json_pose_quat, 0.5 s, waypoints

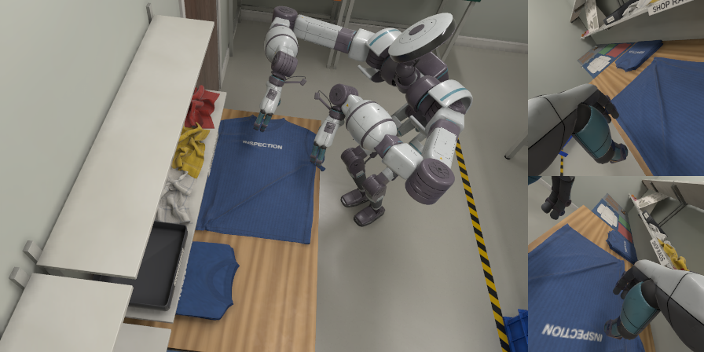R 725 -149 978, 13 -13 -98, 77 64 2, 59, tips 21 18 153, 30 98 155, 6 98 155. L 609 96 977, 1 0 -100, -76 -65 -1, 59, tips 21 -18 153, 30 -98 155, 5 -98 155. Base. Camera 1344 835 2194, -32 -49 -81, -88 47 7
{"right": {"position": [0.725, -0.149, 0.978], "rotation": [0.087, 0.423, 0.901, -0.029], "gripper": 0.059, "thumb": [0.021, 0.018, 0.153], "index": [0.030, 0.098, 0.155], "middle": [0.006, 0.098, 0.155]}, "left": {"position": [0.609, 0.096, 0.977], "rotation": [0.002, -0.908, 0.419, -0.002], "gripper": 0.059, "thumb": [0.021, -0.018, 0.153], "index": [0.030, -0.098, 0.155], "middle": [0.005, -0.098, 0.155]}, "base": [0.000, 0.000, 0.000]}

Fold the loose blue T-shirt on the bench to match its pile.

{"right": {"position": [0.726, -0.150, 0.978], "rotation": [0.086, 0.425, 0.901, -0.025], "gripper": 0.058, "thumb": [0.021, 0.019, 0.153]}, "left": {"rotation": [0.003, -0.906, 0.423, -0.004], "gripper": 0.058, "thumb": [0.021, -0.019, 0.153], "index": [0.030, -0.097, 0.155]}, "base": [0.000, -0.070, 0.094]}
